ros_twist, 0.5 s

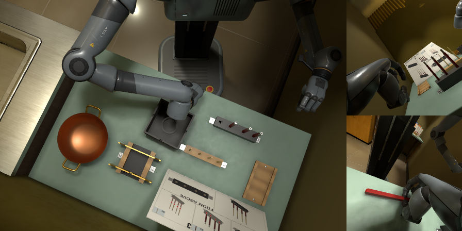R 319 -45 8, -2 -3 -100, -75 66 0, 0, tips 17 35 106, 25 54 108, 6 44 69, -13 40 61. L 406 353 132, 69 -32 -65, -59 27 -76, 4, tips 17 -31 107, 25 -60 109, 6 -44 75, -13 -41 67. Base. Camera 594 -114 1159, -16 0 -99, 0 100 0

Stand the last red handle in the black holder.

right_twist: {linear: {x: 0.000, y: 0.000, z: 0.036}, angular: {x: 0.00, y: 0.00, z: 0.00}}
right_gripper: {position: 0.000}
right_thumb: {thumb_x: 0.000, thumb_y: 0.000, thumb_z: 0.000}
right_index: {index_x: 0.000, index_y: 0.000, index_z: 0.000}
right_middle: {middle_x: 0.000, middle_y: 0.000, middle_z: -0.006}
right_ring: {ring_x: 0.000, ring_y: 0.002, ring_z: -0.003}
left_twist: {linear: {x: 0.000, y: 0.000, z: 0.000}, angular: {x: 0.00, y: 0.00, z: 0.00}}
left_gripper: {position: 0.004}
left_thumb: {thumb_x: 0.000, thumb_y: 0.000, thumb_z: 0.000}
left_index: {index_x: 0.000, index_y: 0.000, index_z: 0.000}
left_middle: {middle_x: 0.000, middle_y: 0.000, middle_z: 0.000}
left_ring: {ring_x: 0.000, ring_y: 0.000, ring_z: 0.000}
cmd_vel: {linear: {x: 0.000, y: 0.000}, angular: {z: 0.000}}
